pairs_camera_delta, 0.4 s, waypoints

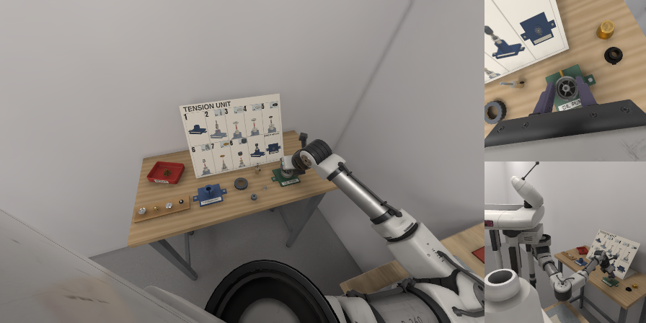R 192 21 673, -6 19 98, 99 -8 8, 40. Base. Head 21 45. Camera 554, 0 -70 -71

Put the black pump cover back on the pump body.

position x=+15 y=-18 z=-6 | base forward=+0 left=+0 turn_left=+0.0 | head pan=-0.2 tilt=-0.1
